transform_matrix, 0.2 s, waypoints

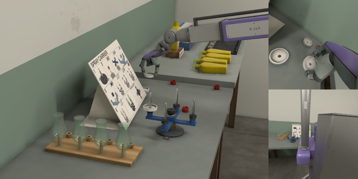R 752 -124 63, 0 0 -100, 99 -17 0, 47, tips 15 14 122, 24 76 123, 7 76 123, -8 29 67, -17 31 58. Base. Camera 207 1932 720, 27 -90 -33, -96 -30 2
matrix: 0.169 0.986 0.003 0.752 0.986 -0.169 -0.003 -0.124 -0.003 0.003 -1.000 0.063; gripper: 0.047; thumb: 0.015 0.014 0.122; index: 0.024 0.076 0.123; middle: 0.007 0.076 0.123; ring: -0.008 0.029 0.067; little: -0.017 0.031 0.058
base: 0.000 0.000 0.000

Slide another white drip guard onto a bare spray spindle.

matrix: 0.158 0.987 -0.005 0.734 0.987 -0.158 -0.002 -0.072 -0.003 -0.005 -1.000 0.082; gripper: 0.032; thumb: 0.016 0.031 0.119; index: 0.023 0.067 0.122; middle: 0.006 0.067 0.121; ring: -0.008 0.028 0.063; little: -0.017 0.031 0.057
